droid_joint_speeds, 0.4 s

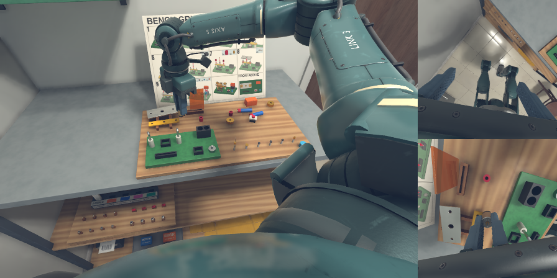R joints 111 49 -120 89 -76 77 -52, 508 -294 86, 0 0 -100, -100 3 0, 15. L joints 147 40 -114 101 133 -98 55, 376 179 340, 0 0 -100, 0 -100 0, 110. Torso joints 333. Base. Head -40 46. Camera 91 -52 442, 53 -45 -72, -65 -76 0

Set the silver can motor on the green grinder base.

[0.14, -0.16, -0.02, 0.35, 0.06, -0.05, 1.11, 0.91, 0.00, 0.00, 0.00, 0.00, 0.00, 0.00, 0.00, 0.00, 0.000, 0.000, 0.000, 0.000, 0.00, 0.00]
